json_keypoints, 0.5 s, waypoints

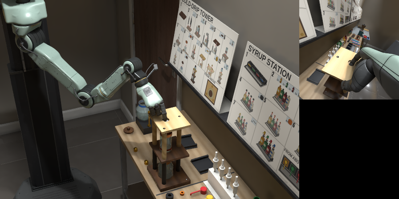R 618 489 354, -1 31 -95, 100 2 0, 38, tips 19 17 149, 19 94 150, 8 54 76, -14 51 67. Base. Camera 2197 -163 1520, -79 30 -54, 36 93 -1
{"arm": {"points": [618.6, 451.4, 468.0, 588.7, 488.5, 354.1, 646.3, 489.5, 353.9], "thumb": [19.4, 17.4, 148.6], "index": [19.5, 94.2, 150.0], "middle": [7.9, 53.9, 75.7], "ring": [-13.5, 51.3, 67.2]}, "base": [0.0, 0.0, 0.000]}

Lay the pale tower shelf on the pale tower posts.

{"arm": {"points": [618.2, 451.2, 459.9, 596.2, 488.7, 346.0, 638.8, 489.3, 346.0], "thumb": [21.4, 43.7, 143.6], "index": [22.4, 67.1, 145.0], "middle": [7.9, 53.7, 76.2], "ring": [-13.5, 51.3, 67.1]}, "base": [-0.1, 0.0, -0.001]}
